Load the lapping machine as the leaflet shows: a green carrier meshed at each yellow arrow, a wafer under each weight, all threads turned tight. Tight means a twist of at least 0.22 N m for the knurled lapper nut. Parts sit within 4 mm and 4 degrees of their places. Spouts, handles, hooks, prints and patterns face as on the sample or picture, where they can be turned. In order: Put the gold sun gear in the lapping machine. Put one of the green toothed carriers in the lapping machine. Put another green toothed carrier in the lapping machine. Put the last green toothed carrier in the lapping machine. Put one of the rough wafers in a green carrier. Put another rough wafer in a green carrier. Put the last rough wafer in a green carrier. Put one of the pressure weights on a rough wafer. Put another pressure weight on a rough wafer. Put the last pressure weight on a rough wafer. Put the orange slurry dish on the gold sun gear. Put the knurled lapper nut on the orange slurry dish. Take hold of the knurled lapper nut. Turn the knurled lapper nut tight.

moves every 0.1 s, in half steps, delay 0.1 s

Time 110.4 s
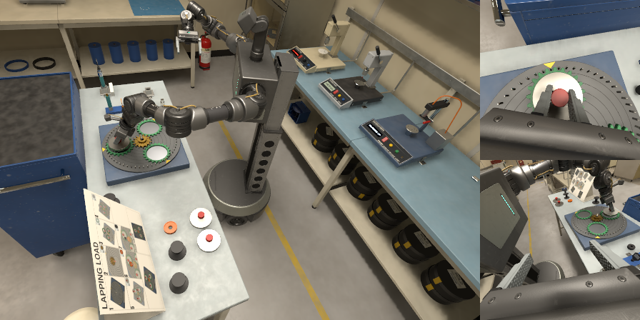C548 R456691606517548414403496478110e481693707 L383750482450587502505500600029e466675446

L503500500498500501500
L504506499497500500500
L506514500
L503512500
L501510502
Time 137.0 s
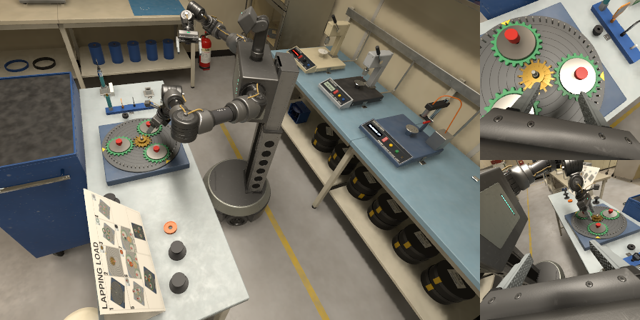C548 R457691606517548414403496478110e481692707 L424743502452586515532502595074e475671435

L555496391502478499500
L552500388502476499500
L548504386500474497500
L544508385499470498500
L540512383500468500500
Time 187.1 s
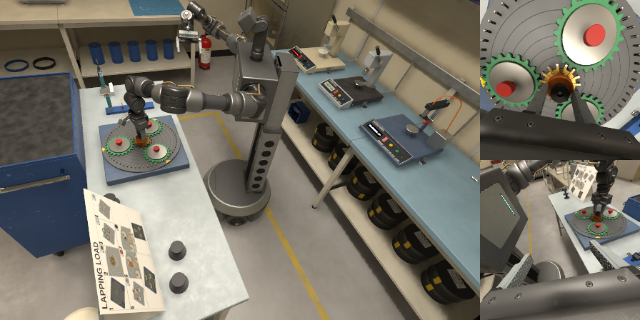C548 R457691606517548414403496478110e481693707 L410748493500600500428500569045e460661461

L500500500500384500500e500500500
L500500500500382500500e500500500
L500500500500382500500e500500500
L502500499500382500500e500500500
L500498500500384500500e500500500
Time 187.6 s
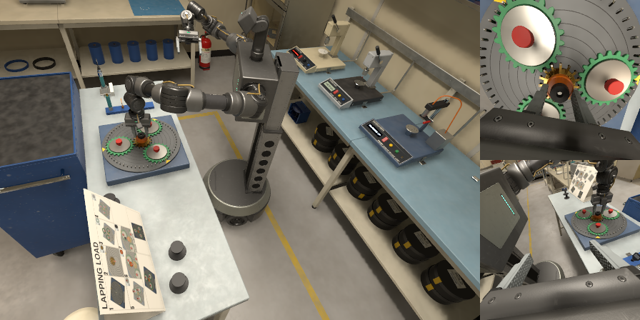C548 R457691606517548414403496478110e481693707 L410749493500600500403500476045e460661462

L500500500500384500500e500500500
L500500500500384500500e500500500
L500500500500382500500e500500500
L500500500500384500500e502500499
L500500500500384500500
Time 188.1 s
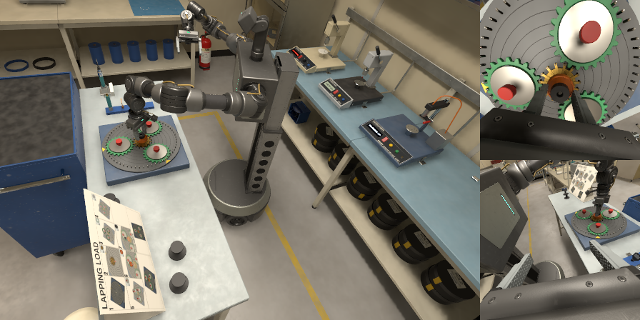C548 R457691606517548414403496478110e481692707 L410748493500600500468500405045e460660462

L502500499500408500500
L502500499500450500500
hold
hold
hold
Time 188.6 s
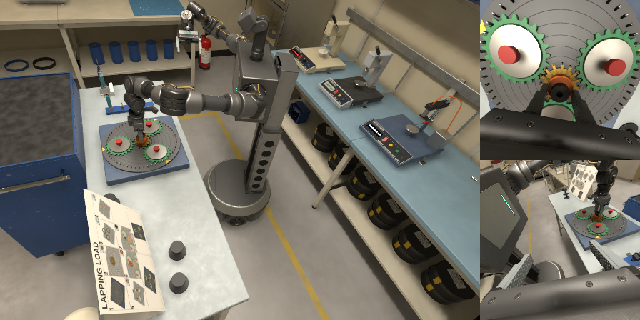C548 R457691606517548414403496478110e481693707 L410748492500600500529500404045e460663461

L500500500500500500460
L500500500500500500460
L500500500500500500460
L500500500500500500461
hold
hold
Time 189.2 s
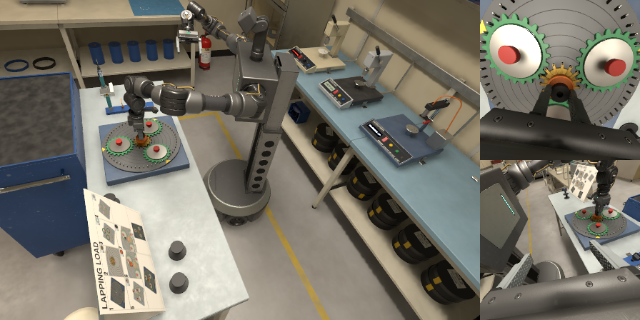C548 R457691606517548414403496478110e481693707 L410748492500600500529500404032e460663461

L500500500500526500500e503488503
L500500500500568500500
L500500500500604500500
L500500500500618500500
L502500499500620500500e503474510
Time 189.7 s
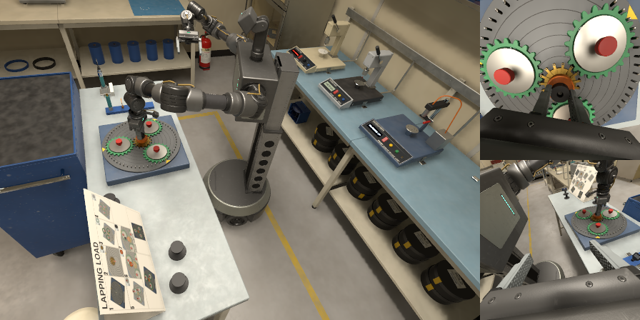C548 R457691606517548414403496478110e481693707 L410748493500600500480500402032e460660462

L502500499500620500500
L502500499500620500500e501486507
L502500499500620500500
L502500499500620500500e498500501
L502500499500618500500e499504498
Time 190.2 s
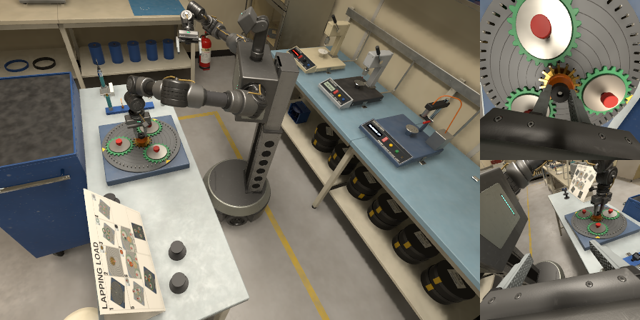C548 R457691606517548414403496478110e481693707 L410749493500600500406500467032e461656464

L499500498500618500500e499504498
L499500498500620500500e500498503
L499500498498620501500e500498503
L499500498498620501500e500502500
L499500498498620501500
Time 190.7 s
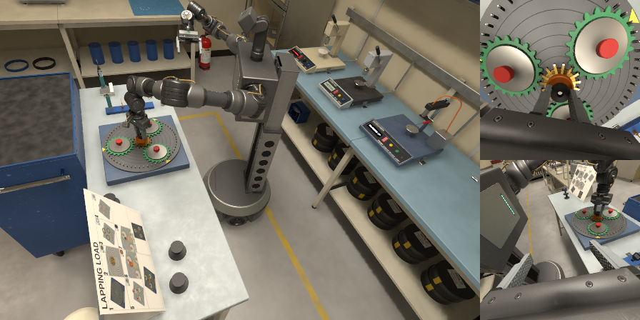C548 R457691606517548414403496478110e481693707 L410749493500600500423500564032e461656464

L499500498500620500500e498500501
L499500498498620501500
L499500498498622501500e499504498
L499500498498620501500
L499500498498620501500e500504497
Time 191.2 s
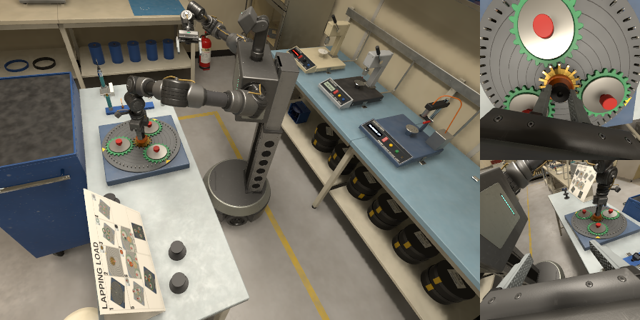C548 R457691606517548414403496478110e481692707 L410749493500600500515500599032e461656464

L500500500498620501500e498502501
L500500500498622501500e498502501
L500500500498620501500e498502501
L500500500498618501500
L500500500498594501500
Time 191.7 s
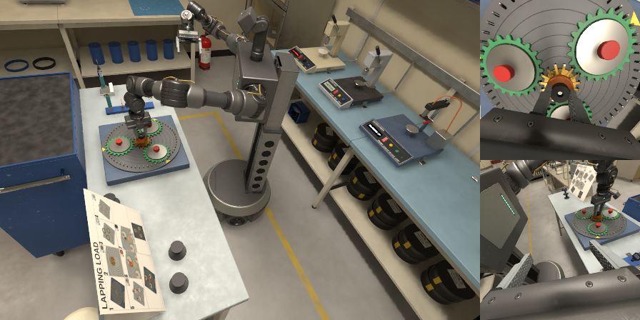C548 R457691606517548414403496478110e481693707 L410749492500600500592500538032e460656464

L500500500500552500500
hold
L500500500500506500500
hold
L500500500500504500530
hold
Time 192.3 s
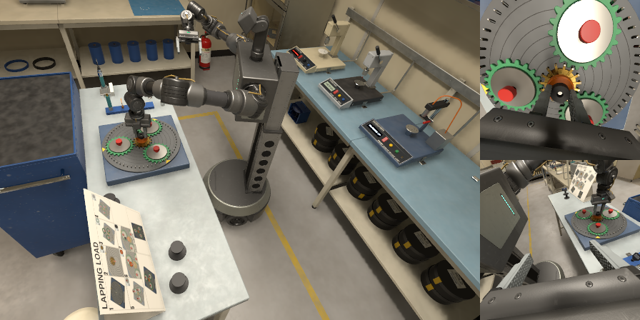C548 R457691606517548414403496478110e481693707 L410749492500600500600500508032e460655465

hold
hold
hold
hold
L500496500
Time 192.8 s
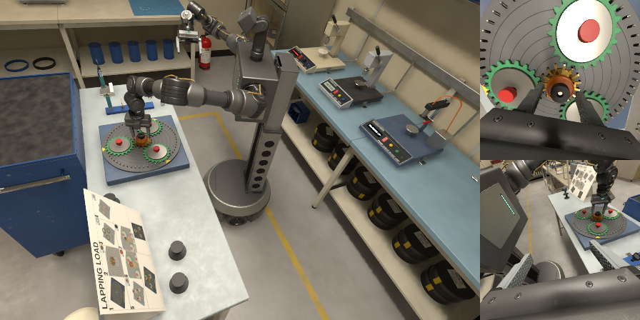C548 R457691606517548414403496478110e481693707 L410749492500600500600500506062e460655465

L500486500
L500470500
L506446500500496500500
L514428501500490500500
L525422502500480500500
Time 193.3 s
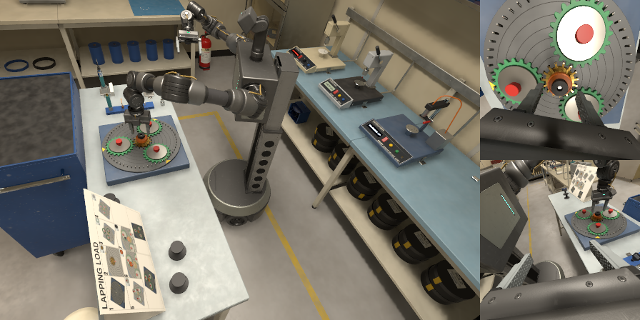C548 R456691606517548414403496478110e481693707 L411741493500600500600500508062e462651465

L538428502500470500500
L545434501500464500500
L548436501500462500500
L545440501500462500500e536456483
L544444502500464500500e537454488
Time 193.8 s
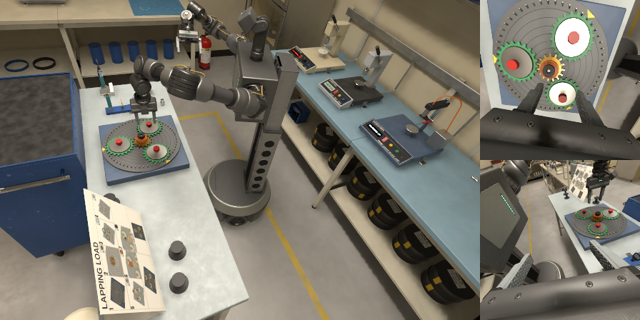C548 R457691606517548414403496478110e481693707 L420724493499600500594501534062e470641459

L538454502500470500500e529464491
L528464502502478499500e525470495
L516478500500486497500e517476504
L507490499e511482507
L503496500500498500500
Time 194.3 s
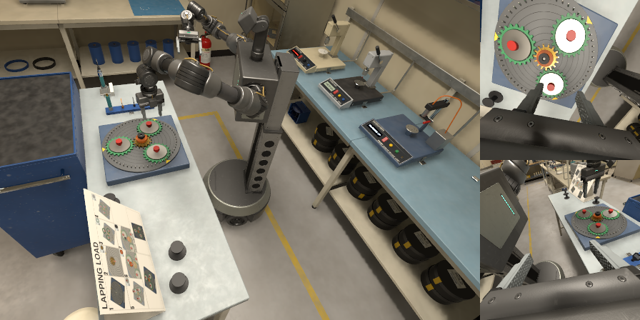C548 R457691606517548414403496478110e481693707 L427715493500600500585500553062e477632457

hold
L500500500
hold
hold
hold
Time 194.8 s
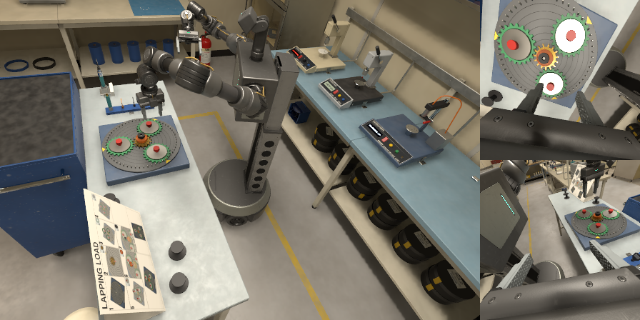C548 R457691606517548414403496478110e481693707 L428714493500600500585500553062e477631457

hold
hold
hold
hold
hold
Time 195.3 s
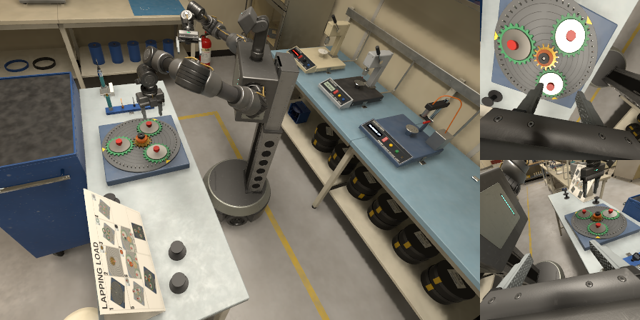C548 R457691606517548414403496478110e481693707 L428714494500600500585500553062e477631457

done
